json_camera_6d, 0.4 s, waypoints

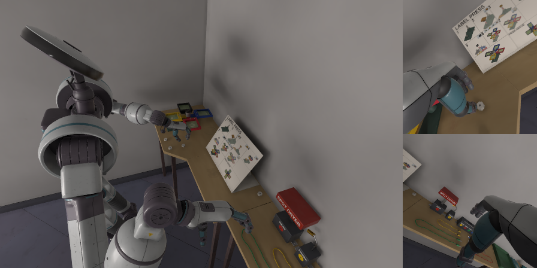R 70 307 635, 31 83 47, 93 -36 2, 119, tips 21 -14 152, 30 130 154, 6 130 155. L -130 29 1464, 15 71 69, -93 34 -16, 36, tips 21 -30 153, 33 -86 154, 9 -86 154. Base. Camera 1019, 3 -78 -62
{"right": {"position": [0.070, 0.307, 0.635], "rotation": [-0.189, -0.429, 0.883, 0.931, -0.365, 0.022], "gripper": 0.119, "thumb": [0.021, -0.014, 0.152], "index": [0.030, 0.130, 0.154], "middle": [0.006, 0.130, 0.155]}, "left": {"position": [-0.130, 0.029, 1.464], "rotation": [0.348, 0.612, -0.710, -0.926, 0.344, -0.157], "gripper": 0.036, "thumb": [0.021, -0.030, 0.153], "index": [0.033, -0.086, 0.154], "middle": [0.009, -0.086, 0.154]}, "base": [0.000, 0.000, 0.000]}

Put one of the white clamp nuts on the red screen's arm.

{"right": {"position": [0.070, 0.307, 0.635], "rotation": [-0.189, -0.429, 0.883, 0.931, -0.365, 0.022], "gripper": 0.119, "thumb": [0.021, -0.014, 0.152], "index": [0.030, 0.130, 0.154], "middle": [0.006, 0.130, 0.155]}, "left": {"position": [-0.135, 0.080, 1.506], "rotation": [0.347, 0.593, -0.727, -0.937, 0.193, -0.290], "gripper": 0.036, "thumb": [0.021, -0.029, 0.153], "index": [0.033, -0.086, 0.154], "middle": [0.009, -0.086, 0.154]}, "base": [0.000, 0.000, 0.000]}
